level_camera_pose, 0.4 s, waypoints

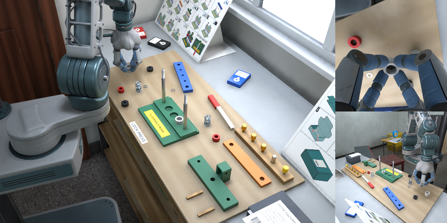R -160 752 1127, 0 100 0, 62 0 78, 21, tips 0 -20 157, 20 0 157, 0 20 157, -20 0 157. Base. Camera 826, -1 66 75, 100 2 0
R460688532500600500562500578021t500500500i500500500m500500500r500500500 B500500500

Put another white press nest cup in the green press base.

R474659513500600500553500585006t500509496i486500493m500486493r514500493
